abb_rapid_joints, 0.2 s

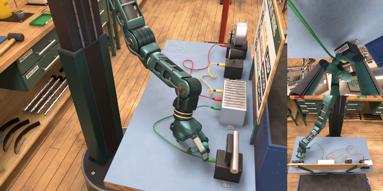R joints 22 31 52 -23 -74 -33, 604 -246 49, 64 -16 -75, 72 46 52, 16, tips 0 29 104, 9 5 147, -9 5 147. Torso joints 821. Base. Camera 772 -783 779, -45 63 -64, 84 54 -6
MoveAbsJ [22.2,31.3,52.3,-23.2,-73.8,-32.9], vmax, fine, tool0;
g_MoveTo 16.3;
Set_thumb [0.0,28.6,103.7];
Set_index [9.1,5.2,147.2];
Set_middle [-8.9,5.1,147.3];
Set_torso [821.0];
Set_base [0.0,0.0,0.0];

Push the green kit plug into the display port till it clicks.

MoveAbsJ [22.2,31.1,52.6,-23.0,-73.3,-33.2], vmax, fine, tool0;
g_MoveTo 1.1;
Set_thumb [0.0,28.7,103.8];
Set_index [-3.8,-2.1,138.9];
Set_middle [4.7,-2.6,138.9];
Set_base [0.2,0.0,0.1];
